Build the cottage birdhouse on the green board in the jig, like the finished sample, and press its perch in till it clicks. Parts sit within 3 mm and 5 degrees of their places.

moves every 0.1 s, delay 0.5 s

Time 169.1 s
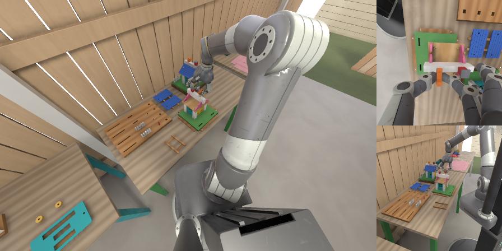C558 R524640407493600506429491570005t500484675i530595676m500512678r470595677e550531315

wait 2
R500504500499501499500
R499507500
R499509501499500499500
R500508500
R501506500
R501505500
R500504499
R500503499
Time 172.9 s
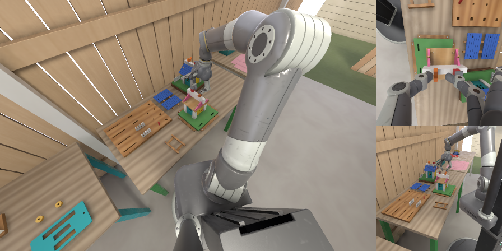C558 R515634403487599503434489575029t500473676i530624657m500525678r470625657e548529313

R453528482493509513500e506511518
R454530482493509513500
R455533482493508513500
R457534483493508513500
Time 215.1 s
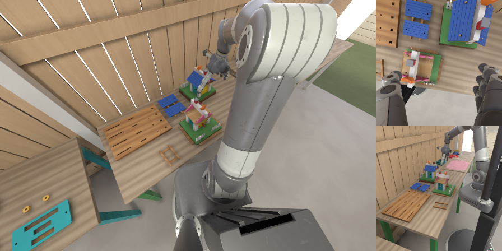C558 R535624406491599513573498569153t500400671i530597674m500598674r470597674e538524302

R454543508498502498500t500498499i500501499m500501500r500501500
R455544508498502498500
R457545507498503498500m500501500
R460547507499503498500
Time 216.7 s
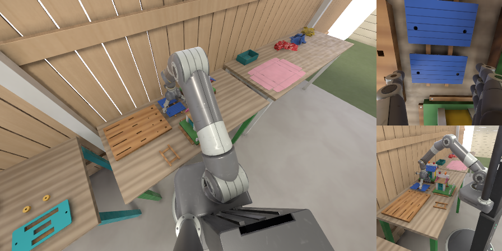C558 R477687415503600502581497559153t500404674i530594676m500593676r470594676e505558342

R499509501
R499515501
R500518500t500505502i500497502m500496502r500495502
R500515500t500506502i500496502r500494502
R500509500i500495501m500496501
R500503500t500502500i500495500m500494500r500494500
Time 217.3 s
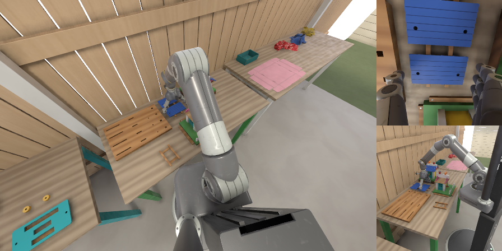C558 R477689416503600502581497559153t500404674i530594676m500593676r470594676e505559343

Rt500502500i500495500
Rt500501500i500499500m500501500r500501500
Rt500505503i500499501m500501501r500501501
Rt500508504m500498502r500498502
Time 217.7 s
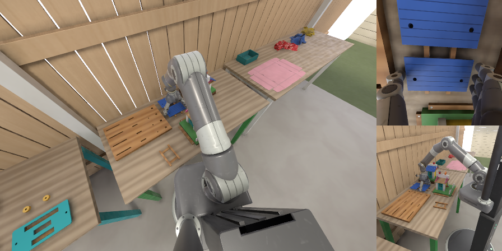C558 R477695416503600502581497559153t500409676i530591678m500590678r470589678e504563344

Ri500497502
Rt500507502
Rt500506502i500496502
R501501500500501500500i500496501
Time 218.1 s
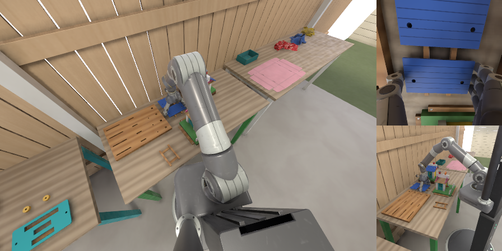C558 R477696416503600502581497559153t500409675i530587678m500588678r470588678e504563345

Rm500496501
R500500500
R500497500
R500492500
R500481500
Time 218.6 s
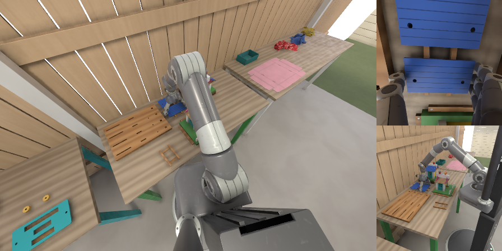C558 R476696416502600502581497559153t500411676i530588678m500588678r470588678e504563345

R501470501e508485492
R503457502499502501500
R507446503498505502500
R512441505497509503500
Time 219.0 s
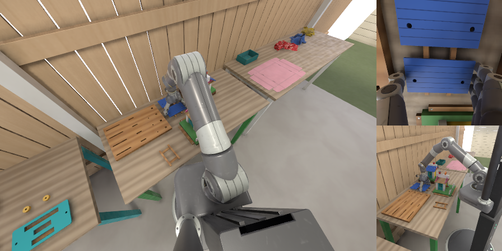C558 R477695416502600502581497558153t500411676i530588678m500587678r470588678e504562344

R516443507496513504500
R522448509495517505500
R527454509493521506500
R533462507491524506500
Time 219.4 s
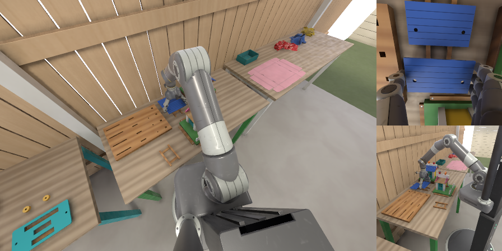C558 R478680416501600501583498556153t500411676i530588678m500587678r470588678e509553339

R537471504490526506500
R539480500488527506500
R540486496487527506500
R540493491487527504500
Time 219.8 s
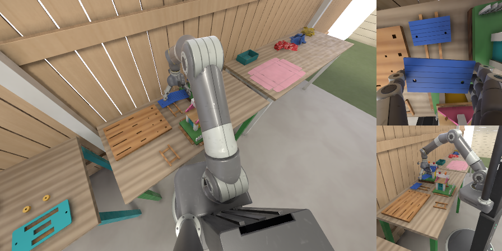C558 R485656419494600496593507537153t500411676i530588678m500587678r470588678e516547335

R540499487486527503500
R540503482485526503500
R541507479484525503500
R539510475484523502500
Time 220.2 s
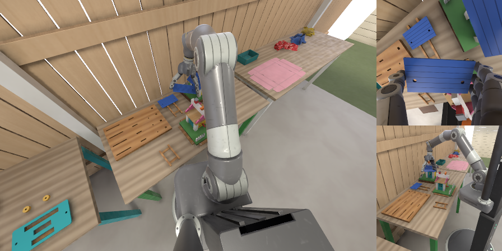C558 R501644420482597485598518495153t500411676i530588678m500587678r470588678e525546337

R537513472484522501500
R533516470485520500500
R528519470486516500500
R515520477490510500500
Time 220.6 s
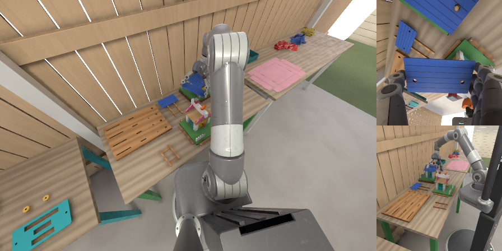C558 R519643413468592475586517453153t500411676i530588678m500587678r470588678e534547338

R504519484495505499500
R497514491498502499500e501500500
R495508495
R497505498
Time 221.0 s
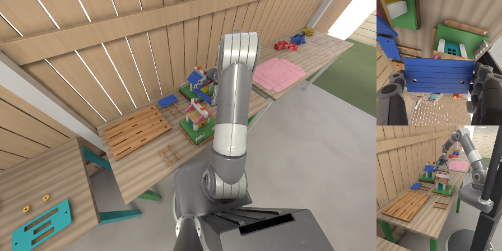C558 R534649401457584467566504425153t500411676i530588678m500587678r470588678e540547339

R498503499
hold
R500500500
hold
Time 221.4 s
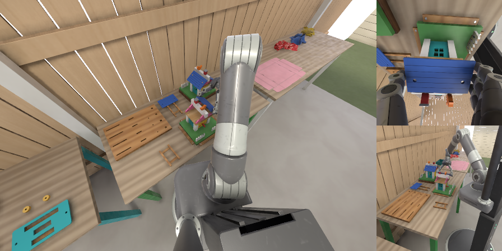C558 R536657395455582464559498419153t500411676i530588678m500587678r470588678e541548339

hold
R498503499
R496506498
R495506498
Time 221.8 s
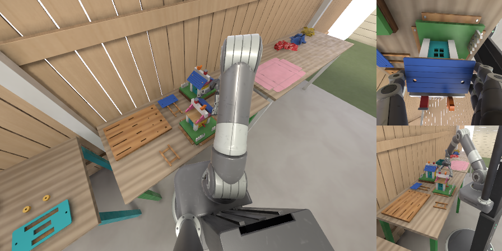C558 R535658394455582464559498420153t500411676i530588678m500587678r470588678e540548340

R496505498
R498504498
R498504498
R498503499
R498503499
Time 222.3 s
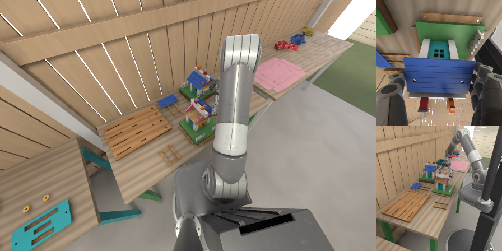C558 R534660394455582464560498420153t500411676i530588678m500587678r470588678e540548340

hold
hold
Rt500504501m500497501r500498500
Rt500501500i500499500m500499500r500499500
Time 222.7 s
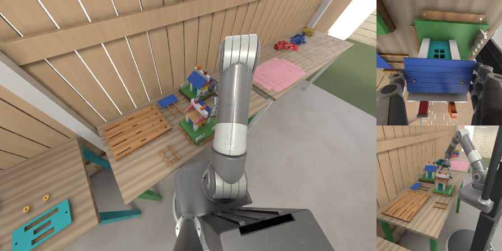C558 R533662393455582464560498420153t500411676i530588678m500587678r470588678e539548340

Rt500499500i500501500m500501500r500501500
R500500500t500498500i500503500m500502500r500503500
Rt500497499i500504499m500504499r500504499
Rt500496499i500504499m500504499r500504499
Rt500495498i500505498m500505498r500504498
Rt500496498m500504498r500504498
hold
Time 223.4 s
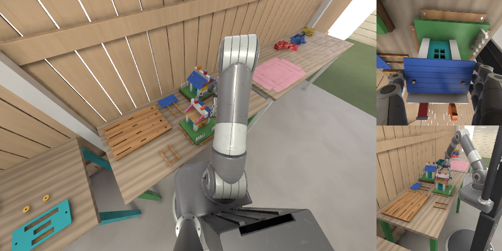C558 R532662393455582464560498420153t500409676i530589678m500589678r470589678e539549340

hold
hold
hold
hold
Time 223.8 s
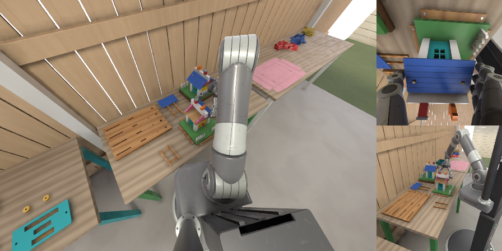C558 R532662393455582464560498420153t500404674i530594676m500594677r470593677e539549340

R501499500
R501498500
R504493502
R506488506501499500500t500502501i500498501m500498501r500498501
R502482511505496498500
R495478516510492495500
R482480520515487493500
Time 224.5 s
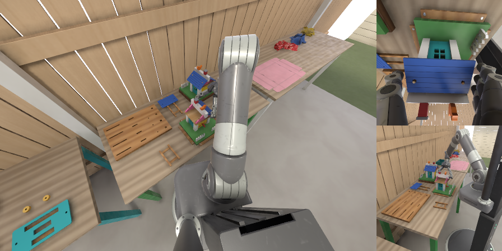C558 R533662393455582464560498420153t500403673i530595676m500595675r470595676e539548340

R470485523518482491500
R462490525517479491500
R458494525516477492500
R457498525514476494500
